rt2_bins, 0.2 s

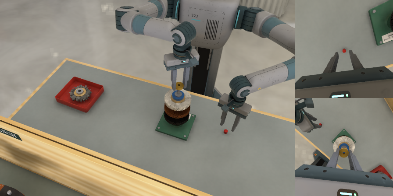R 635 -9 270, 0 0 -100, 55 -84 0, 36. L 614 232 59, 0 0 -100, -32 -95 0, 45. Base. Camera 1433 152 1082, -63 -24 -74, -33 94 -3

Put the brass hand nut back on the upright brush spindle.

0 128 128 128 128 128 128 203 128 128 128 128 128 128 165 128 128 128
